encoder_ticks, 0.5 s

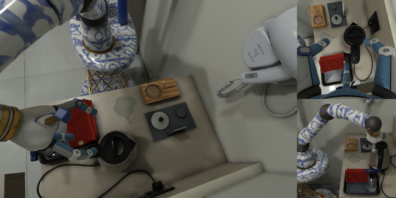R joints -1 38 -49 64 61 108 1, 566 -77 257, 11 60 -79, 81 -52 -28, 95, tips 0 -55 147, 48 28 147, -48 28 147. Torso joints 469. Base. Camera 659 6 673, -33 23 -92, 26 95 14
2036,2479,1485,2781,2742,3274,2054,95,0,-55,147,48,28,147,-48,28,147,469,0,0,2048

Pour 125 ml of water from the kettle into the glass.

2191,2616,1641,2652,2728,3260,1960,95,0,-56,147,48,28,147,-48,28,147,468,0,0,2048
